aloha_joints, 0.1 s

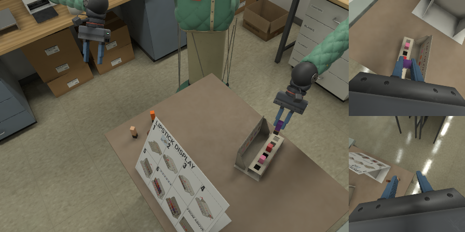R joints 106 70 -87 123 -112 83 63, 736 -382 1254, 63 -11 -77, -18 -98 0, 50. L joints 113 63 -122 110 80 -40 -155, 831 351 1044, 54 -27 -79, -45 -89 0, 19. Torso joints 696. Base. Camera 1461 97 1931, -58 -15 -80, -14 99 -8
[1.970, 1.104, -2.130, 1.916, 1.400, -0.704, -2.711, 0.17, 1.852, 1.215, -1.526, 2.146, -1.948, 1.455, 1.108, 0.46, 0.696, 0.000, 0.000, 0.000]

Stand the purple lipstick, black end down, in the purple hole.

[1.902, 1.102, -2.144, 1.897, 1.367, -0.628, -2.752, 0.00, 1.851, 1.216, -1.526, 2.146, -1.948, 1.455, 1.108, 0.46, 0.697, 0.000, 0.000, 0.000]
